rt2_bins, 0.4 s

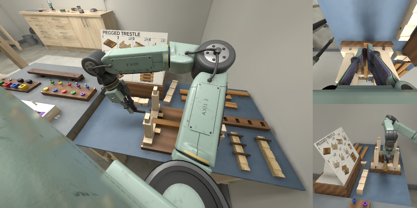R 435 317 167, 11 -30 -95, 93 36 0, 11. Base. Head 31 49. Camera 223 41 575, 56 34 -75, 52 -85 0

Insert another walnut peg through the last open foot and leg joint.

0 87 114 95 128 128 128 255 128 128 128 128 128
